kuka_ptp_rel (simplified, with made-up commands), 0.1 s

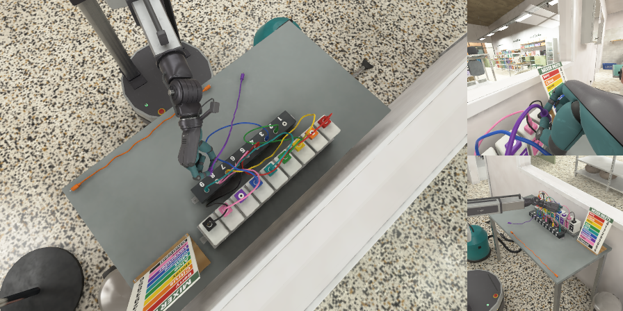R joints 13 86 157 -35 -25 90, 865 -209 263, 73 14 -67, 36 -91 21, 0, tips 16 35 105, 20 58 104, 7 32 70, -8 28 63, -17 31 56. Torso joints 662. Base. Camera 1008 -258 948, -20 18 -96, 61 79 2

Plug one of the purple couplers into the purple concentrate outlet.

PTP_REL {A1 -0.70, A2 -1.17, A3 15.0, A4 -0.69, A5 -0.61, A6 4.53}
GRIP(0.4)
